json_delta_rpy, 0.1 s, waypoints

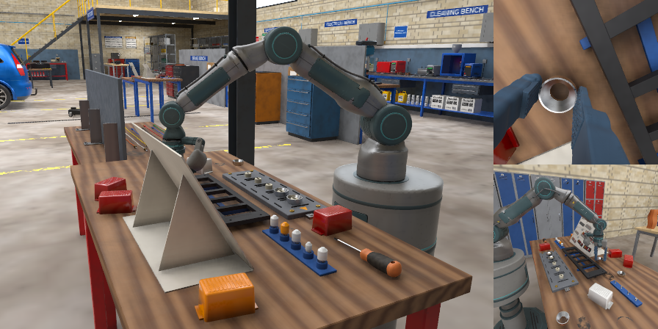R 633 -279 882, 0 -1 -100, -66 76 -1, 45. Base. Camera 1073 883 1301, -50 -83 -25, -86 51 1

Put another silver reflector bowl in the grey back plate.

{"arm": {"position": {"x": -27.5, "y": 1.9, "z": 50.8}, "rotation": {"roll": 0.2, "pitch": 0.3, "yaw": 0.0}, "grip": 0.43}, "base": {"forward": 0.5, "left": 0.2, "turn_left": 0.0}}
